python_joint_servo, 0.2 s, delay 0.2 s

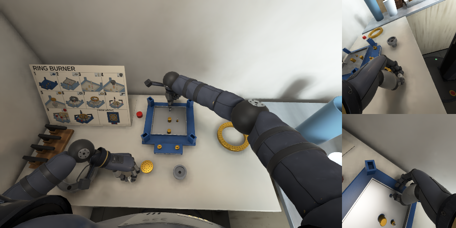R joints 66 -4 -85 47 46 -64 58, 628 62 56, -21 -1 -98, 98 2 -21, 18, tips 15 30 124, 23 63 125, 6 63 125, -10 40 66, -22 39 59. L joints -20 48 -14 125 72 -67 -41, 244 187 36, -25 -8 -97, -31 95 0, 7, tips 15 -35 124, 24 -57 125, 6 -58 125, -10 -40 65, -21 -39 59. Torso joints 791. Base. Head 6 54. Camera 123 7 672, 58 6 -81, 10 -100 0
right.servo_j([1.149, -0.072, -1.488, 0.823, 0.807, -1.125, 1.020])
right.gripper.move(0.018)
right.move_thumb(0.015, 0.030, 0.124)
right.move_index(0.023, 0.063, 0.125)
right.move_middle(0.006, 0.063, 0.125)
right.move_ring(-0.010, 0.040, 0.066)
right.move_little(-0.022, 0.039, 0.059)
left.servo_j([-0.351, 0.845, -0.248, 2.176, 1.256, -1.167, -0.715])
left.gripper.move(0.007)
left.move_thumb(0.015, -0.035, 0.124)
left.move_index(0.024, -0.057, 0.125)
left.move_middle(0.006, -0.058, 0.125)
left.move_ring(-0.010, -0.040, 0.065)
left.move_little(-0.021, -0.039, 0.059)
torso.move(0.791)
base.move(0.000, 0.000, 0.000)
head.move(0.099, 0.950)

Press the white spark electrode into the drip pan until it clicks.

right.servo_j([1.157, 0.068, -1.494, 1.130, 0.788, -1.191, 1.028])
right.move_ring(-0.010, 0.041, 0.065)
right.move_little(-0.021, 0.039, 0.059)
left.servo_j([-0.351, 0.844, -0.248, 2.178, 1.254, -1.167, -0.713])
left.gripper.move(0.000)
left.move_thumb(0.016, -0.048, 0.121)
left.move_index(0.022, -0.052, 0.123)
left.move_middle(0.006, -0.050, 0.123)
left.move_ring(-0.010, -0.040, 0.061)
left.move_little(-0.020, -0.040, 0.055)
head.move(0.098, 0.950)
